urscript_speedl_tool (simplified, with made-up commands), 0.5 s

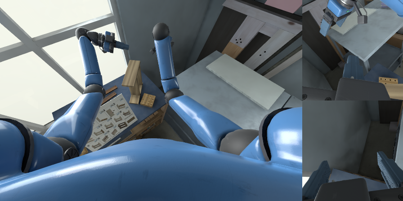R 92 413 662, 21 66 72, 86 23 -46, 94. L -147 386 570, 94 33 6, -11 45 -89, 0. Base. Head -2 62. Camera 1742, 0 88 47, 100 0 0

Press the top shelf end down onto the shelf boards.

right: speedl(in_tool([0.000, 0.000, 0.000, 0.00, 0.00, 0.00]), a=5)
right: rq_move(0)
left: speedl(in_tool([-0.073, 0.009, 0.061, -0.06, -0.41, -0.60]), a=5)
left: rq_move(255)
set_base([0.000, 0.000, 0.000])
set_head([0.00, 0.00])
